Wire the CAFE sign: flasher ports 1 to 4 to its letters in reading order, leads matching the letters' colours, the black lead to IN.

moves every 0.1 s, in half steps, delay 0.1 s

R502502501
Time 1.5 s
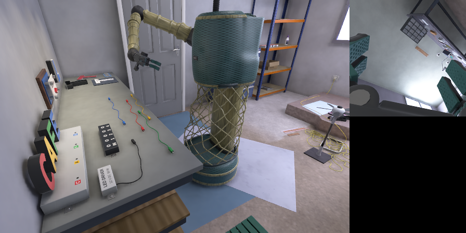C528 R465555526564516425567536565112e427477667

B500500502
B500500507
B500500514
B500500521
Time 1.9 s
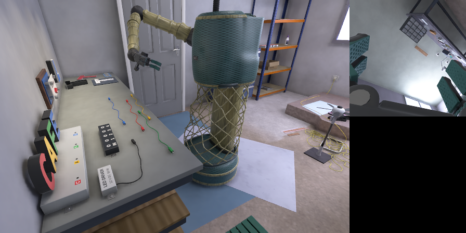C528 R467555523566515426566536566112e425477664

R501502498 B500500528
B500500535
B500500541
B500500547
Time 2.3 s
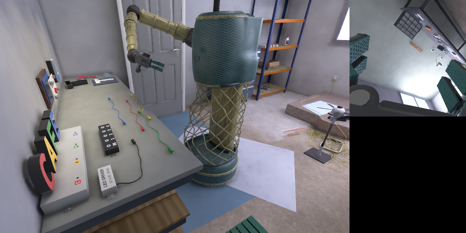C528 R475555511573516433559536573112e419477647

B500500553
R503502499 B500500558
B500500563
B500500567
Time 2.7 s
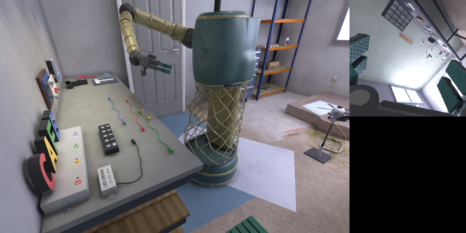C528 R491555493583516447545536582112e412477617

B500500571
B500500575
R503500499 B500500577
B500500580
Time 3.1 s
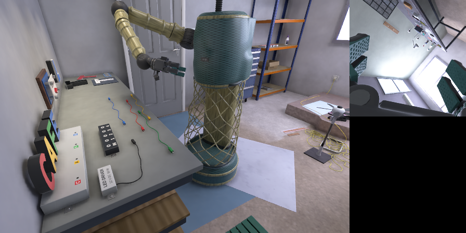C528 R513555477592516465528536589112e411477588

B500500581
B500500583
B500500582
B500500582
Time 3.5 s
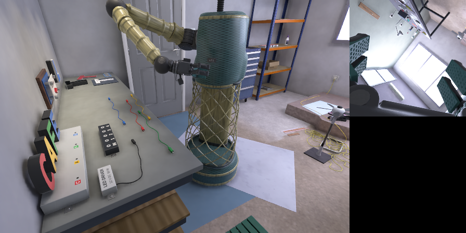C528 R549554463598515492502536593112e422476536

B499500583
B500500581
B500500578
B500500576
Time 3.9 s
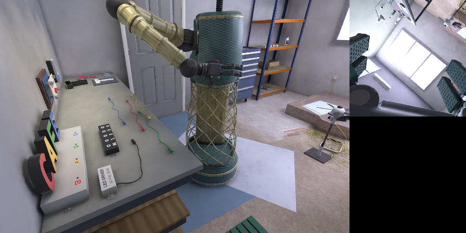C528 R583555458597516517479536591112e443476496

B500500573
R486500503 B500500569
B500500565
B501500561
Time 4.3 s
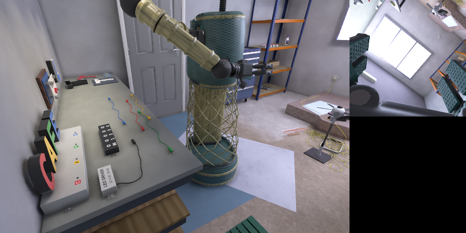C528 R611555461592515537460536584112e466476469

B501500556
B500500550
B499500544
B500500537
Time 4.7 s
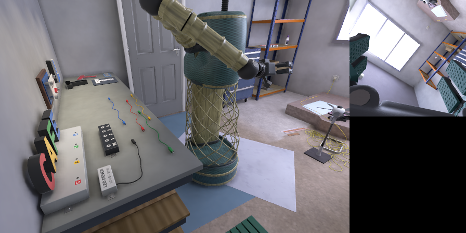C528 R633555467585515551447536577112e488476452

B500500531
R501502503 B500500524
R498500504 B500500517
R497500503 B500500510
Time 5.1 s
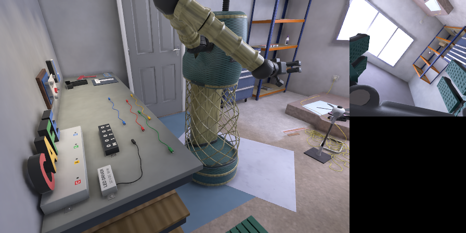C528 R642555471581516557442536573112e498476446

hold
B505500501
B514500500
B523500499
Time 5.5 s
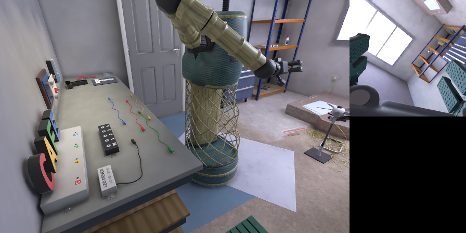C528 R644554470580516558441536572112e501476442

R504504495 B532500499
B540500500
B546500500
B552500500
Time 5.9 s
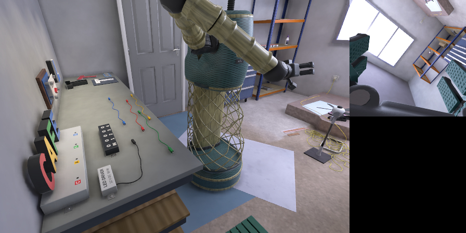C528 R649555456580515558441536572112e505476431

B558500500
B561500500
B563500500
B565500500
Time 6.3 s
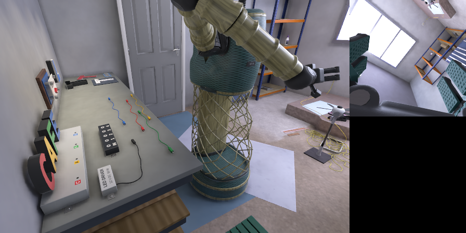C528 R658555431580515558441536572112e514476408

B564500500
B562500500
B559500500
B554500500
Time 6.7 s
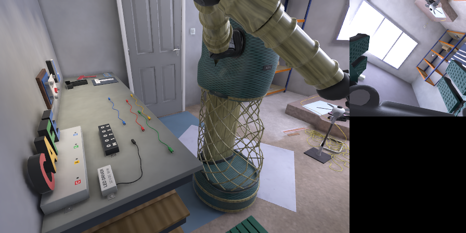C528 R671555403580516558440536572112e525476376

B549500500
B542500500
B534500500
B526500500
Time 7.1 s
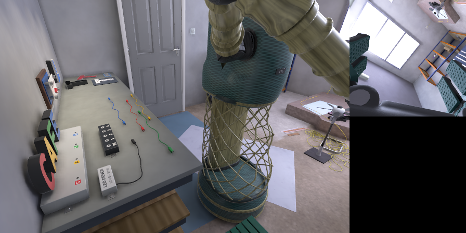C528 R673555385580515558441536572112e529476362

B517500500
B508500500
B502500498
B500500492
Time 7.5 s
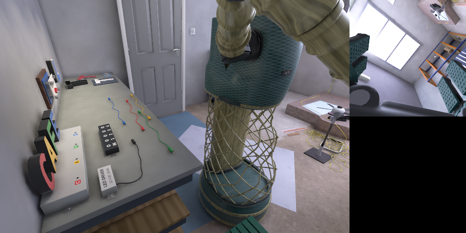C528 R678555380580516558441535572112e533476354

B499500484
B499500477
R493500501 B500500470
B500500463
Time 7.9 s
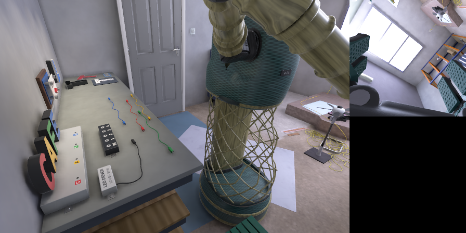C528 R670555377583515553445536575112e525476358

B500500457
B500500451
R511504500 B500500446
B500500441
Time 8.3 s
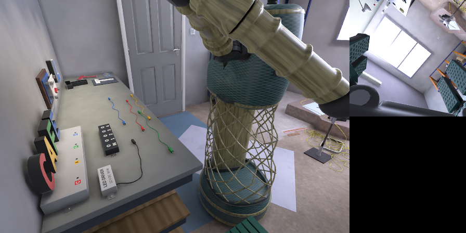C528 R649555370591516539458536583112e503476375

B500500436
B500500431
B500500427
B499500424
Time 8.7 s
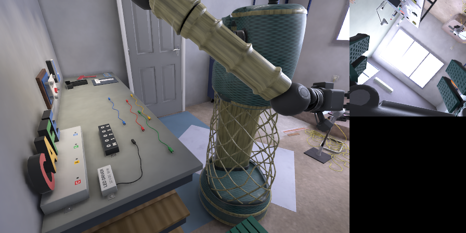C528 R620554367597515520476536590112e477476403

B499500421
R503504497 B500500420
B500500419
B500500418
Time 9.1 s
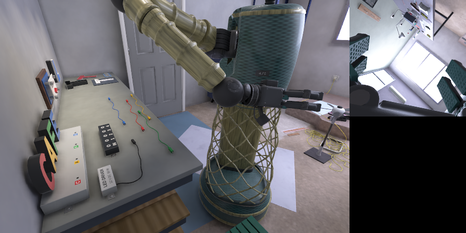C528 R587555370599516495499536593112e457476441

B500500417
B500500418
B500500419
B501500420
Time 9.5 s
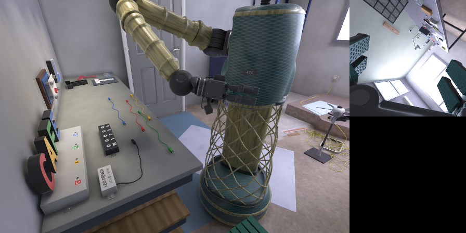C528 R557554381595515474520536591112e448476472

B501500423
B500500426
B499500429
B500500433
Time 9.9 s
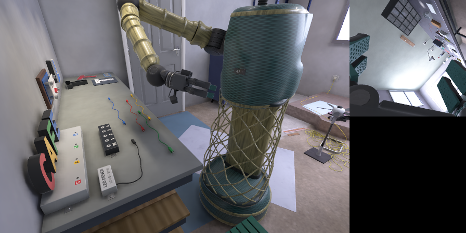C528 R527555400585515450543536583112e446476523

B500500438
B499500442
R504502502 B500500447
B500500454
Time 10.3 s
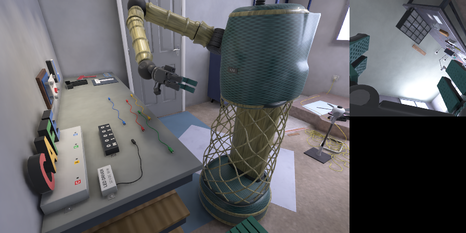C528 R510555418575515435557536574112e452476553

B500500461
R502502496 B500500467
B500500473
B500500480
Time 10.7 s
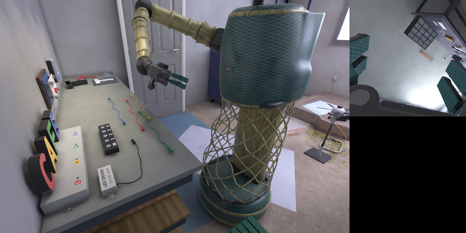C528 R502555429567516428564536568112e458476570

B500500487
R501500503
R499500506
hold
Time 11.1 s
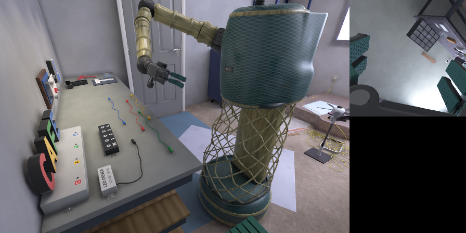C528 R500555432566516426566536566112e460476574

hold
hold
R498502504
R483512510504504500500
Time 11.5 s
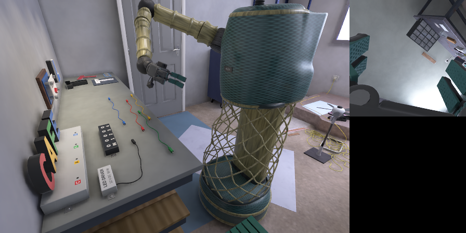C528 R500555432566516426566536566112e460476574

R456532520512508498500
R424554535520514500500e504494511
R392574554529520499500e508492517
R367588576536526498500e511488520
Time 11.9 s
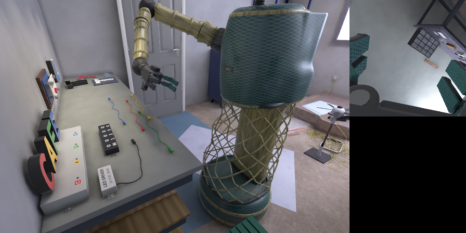C528 R484566439558526423573525563112e461475579

R358592593538530499500e512486523
R360590608538530499500e513484521
R370582614538530497500e514486519
R391566608534528497500e513486516
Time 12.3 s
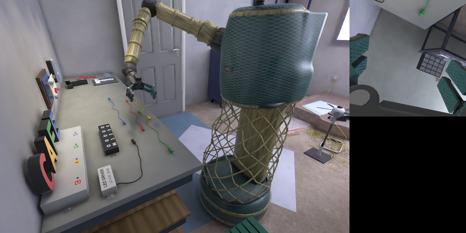C528 R454585461542546422586507550112e465473586

R418550591524522499500e509488510
R451532559515514500500e503492499
R480516526508506501500e499494491
R495504507504502502500e497496486
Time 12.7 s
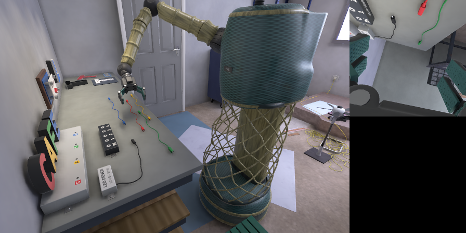C528 R442592475534555424592500540112e466472590

R501500503
R501500503
hold
hold
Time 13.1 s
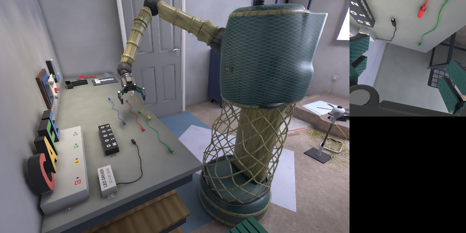C528 R442592475533556424592500540112e467471590

hold
R503502503
R502502505
hold
hold
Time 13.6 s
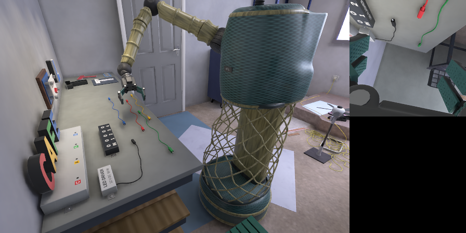C528 R442593475533556424592500540112e467471590

R507512494496500498460
R513528484493500497460
R518544477487500494460
R521554472483500493460
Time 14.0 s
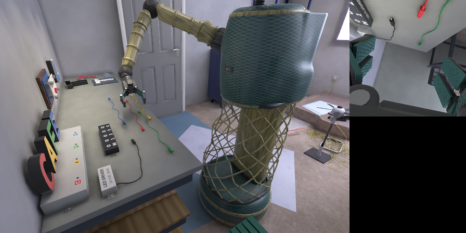C528 R444598472535551421592500540075e463479590

R525564467482500492464
R526568465480500491500
R523566471482500492500
R518560479487502494500
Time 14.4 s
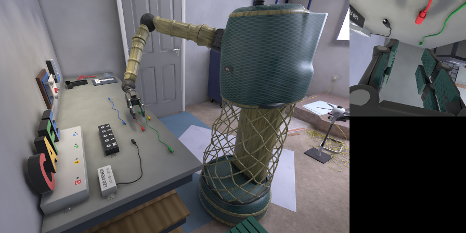C528 R449612464538538416591500541040e457501590

R515548485493502497500
R510536491
R506520496
hold
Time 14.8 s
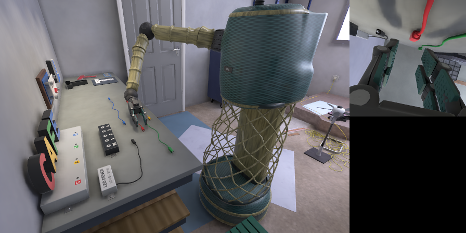C528 R451620461538535414592499540040e455509588

hold
hold
hold
R502506501497500501484
R504510502
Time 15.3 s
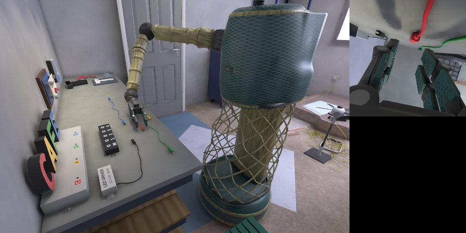C528 R451620461538534414592500540035e455510588

R504514502
R502516501
R502516501
R501512503500500500476
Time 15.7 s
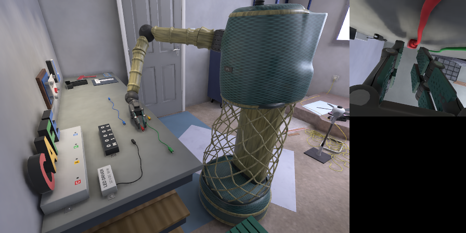C528 R452623461538534414592500540024e454513587

R501506503
hold
hold
R499498502
R500482500501496503500
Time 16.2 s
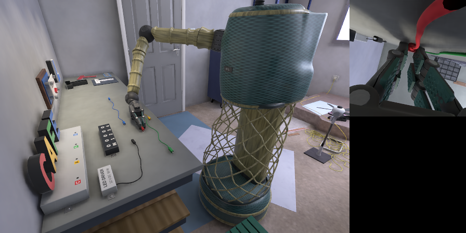C528 R452624461538534414592500540012e454513587

R499462497503492508500
R494454493507486520500
R488458488511478531500
R485464480515472537500
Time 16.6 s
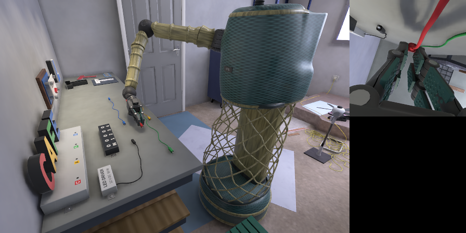C528 R450615459541544420586511550012e454500582

R481470474518470540500
R476476475518470540500
R474480474518470540500
R474482469517470542500
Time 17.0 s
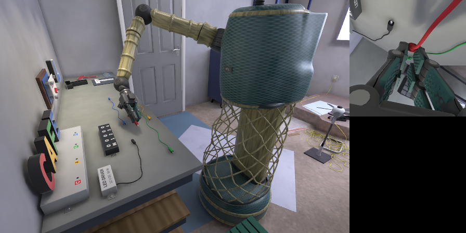C528 R445609453541565436567526570012e456480563

R473484467517470542500
R473484467517470542500
R473484467515470541500
R474486469515470541500
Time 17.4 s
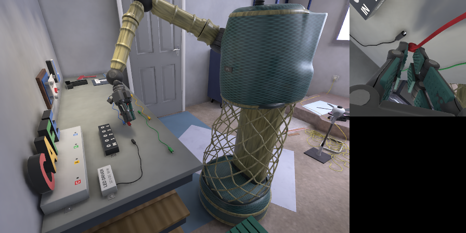C528 R439606446532582452542533584012e460468546

R472486468518470540500
R470486468517470542500
R471486466515472541500
R472488468515472541500
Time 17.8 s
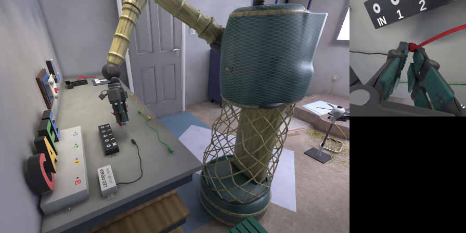C528 R432602438511595470508529595012e472453518

R472488468517470542500
R472488468517470542500
R473486467515472541500
R474488469514472539500
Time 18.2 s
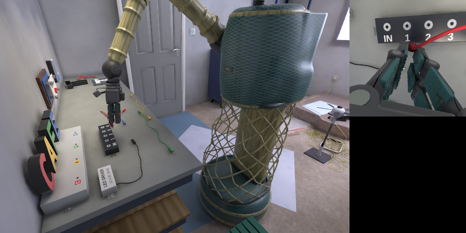C528 R425599430487597481479515596012e487447494

R476490475514476534500
R480494481510482526500
R488496486507488518500
R495498496504494511500
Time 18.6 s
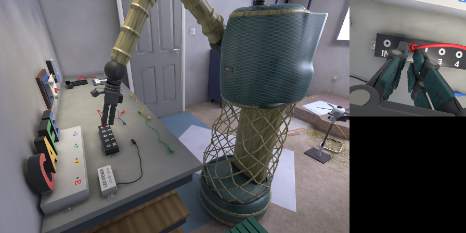C528 R421597425470594486463501593012e498446479

hold
hold
hold
hold
hold
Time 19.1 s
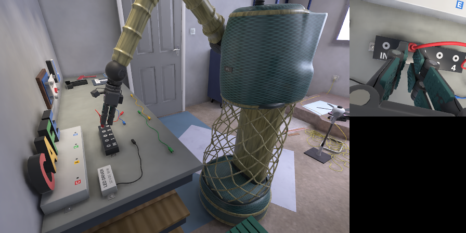C528 R420597425468594487462500593012e500446477

hold
R500502504
hold
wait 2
R504514502
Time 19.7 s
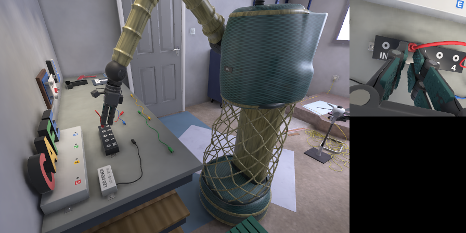C528 R420597425468594487462500593012e500447477

R506532501499498502500
R506546501501498503500
R504552500
R504546500
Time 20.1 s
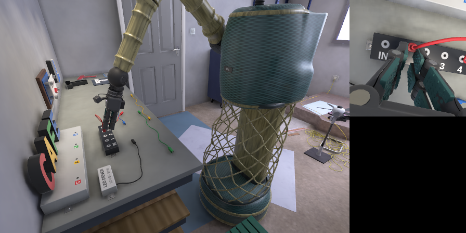C528 R421606425468594487461499592012e499452472

R503540503
R501530503
R501524503
R501520503
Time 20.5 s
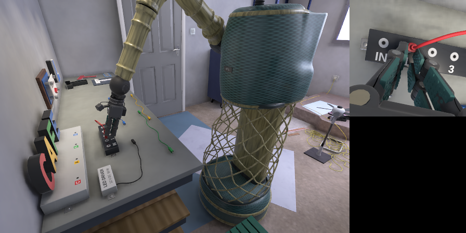C528 R422613425468594487461499592012e497457469

R501520503
R503522503
R502526501
R502524501
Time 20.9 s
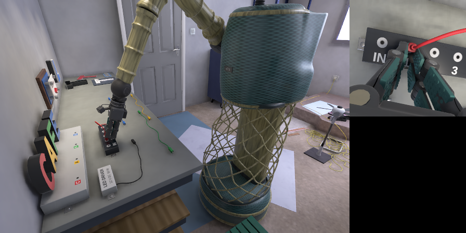C528 R422616425466593487461499592012e497460467

hold
R501516503502500496500
hold
R501514503
R502506501
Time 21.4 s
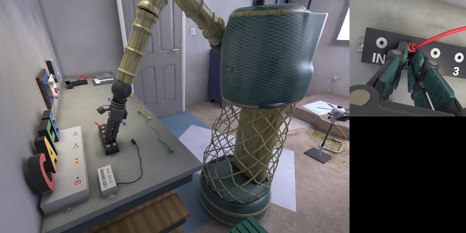C528 R421616425466593487462499592012e497460467

R502496501
hold
R503496503
hold
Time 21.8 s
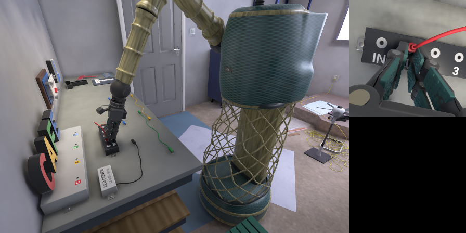C528 R421616425467594487462499592012e497460468

hold
R504498502
R504500502500500500517
hold
hold
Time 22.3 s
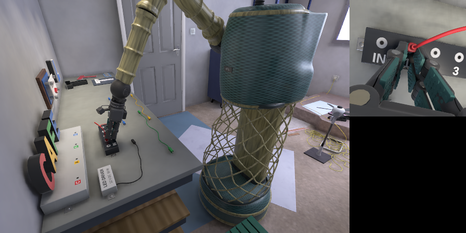C528 R422616424467594488462499592029e497460467

hold
R500498504
R505476504
R510450507500500500511
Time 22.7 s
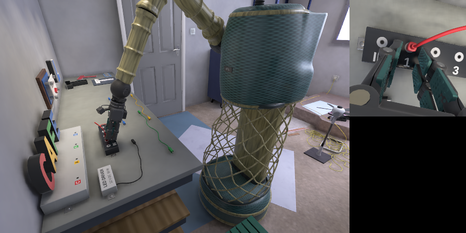C528 R422614425467594487462499592029e497458468

R518424510
R520410515503498497500
R513412532517490486500e498446560
R503424549530480476500
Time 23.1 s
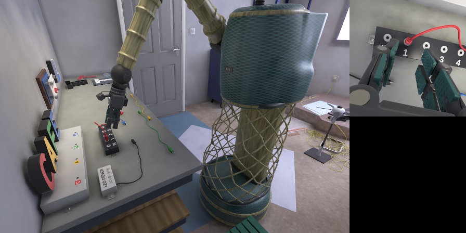C528 R426595428471595492458495591040e502444477

R487448571537476470500
R481474585539476469500
R478496591541476470500
R478508591541476470500
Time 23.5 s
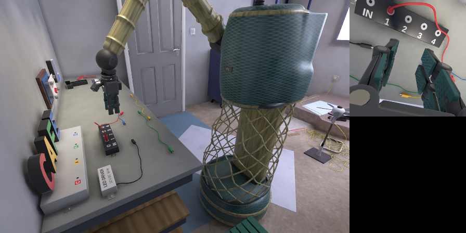C528 R423588442490599513442484580040e495442488

R478520591541476470500
R477526590541476470500
R477532588541476470500
R477536588541476470500
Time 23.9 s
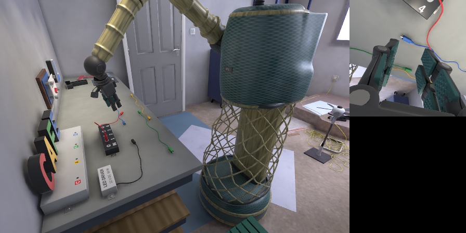C528 R418593464509589545423478559040e483455489

R478538586540476472500
R478538586540476472500e461588475
R478538586541476470500
R478540586541476470500
